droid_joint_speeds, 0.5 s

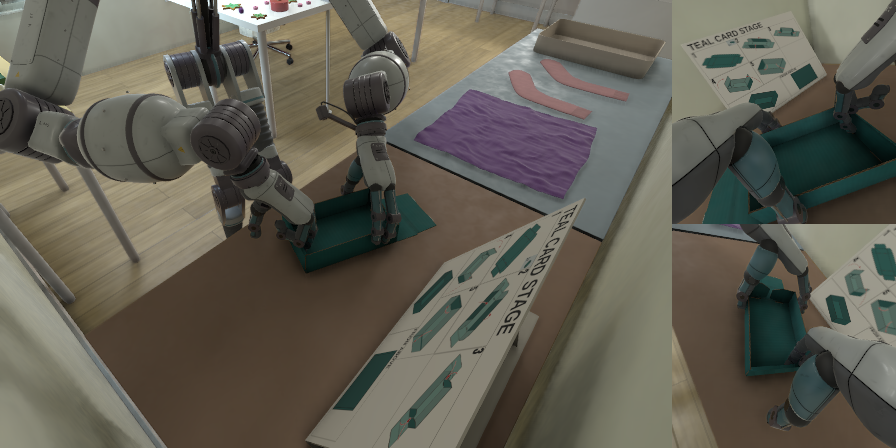R joints 54 38 -40 103 52 -81 -6, 660 -173 46, -18 -18 -97, 67 70 -26, 51, tips 22 10 154, 22 108 155, 9 54 92. L joints 48 28 -45 107 21 -65 49, 694 7 38, 5 -26 -96, -99 12 -8, 119, tips 21 14 150, 32 -135 150, 8 -134 153. Torso joints 496. Base. Camera 1136 -379 596, -57 41 -71, 57 82 2

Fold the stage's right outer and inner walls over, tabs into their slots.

[-0.03, -0.02, 0.00, -0.02, -0.03, 0.07, -0.01, 0.62, 0.000, 0.000, 0.000, -0.001, -0.005, -0.001, 0.000, 0.000, 0.000, 0.00, 0.00, 0.00, 0.00, 0.00, 0.00, 0.00, 0.04, 0.000, 0.000, 0.000, 0.000, 0.000, 0.000, 0.000, 0.000, 0.000, -0.001, 0.000, 0.000, 0.000]
